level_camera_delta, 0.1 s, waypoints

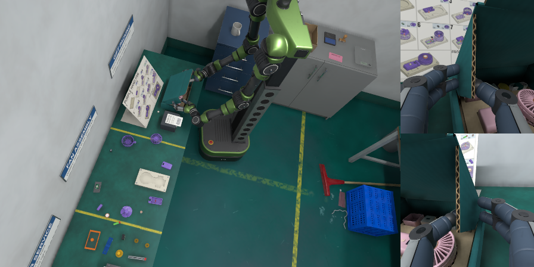R 119 1752 1327, -99 12 -5, -5 -1 100, 15, tips 0 -8 144, 12 23 147, -12 24 146. L 70 1751 1100, -88 12 47, 47 0 88, 0, tips 0 -2 142, 12 -17 146, -12 -18 145. Base. Camera 2666, 13 89 43, 99 -14 0

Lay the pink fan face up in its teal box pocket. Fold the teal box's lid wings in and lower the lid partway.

R500500500500499499536t500477501i500511500m500514501 L500502500500501499500t500484489i500518494m500510496 B500500500
